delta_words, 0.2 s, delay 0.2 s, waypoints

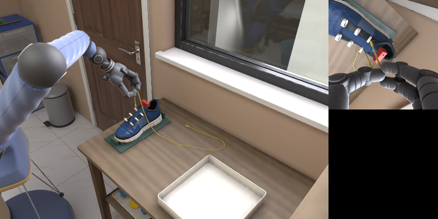R -148 731 1157, 56 81 20, 17 -35 92, 0, tips 0 -8 159, 15 4 160, -15 4 161. Base. Camera 961, -1 59 81, 100 2 0

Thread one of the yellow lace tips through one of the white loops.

R right 4 down 9 away 3 tipaway 0 open 1t500507495i500495497m500494497 B500500500
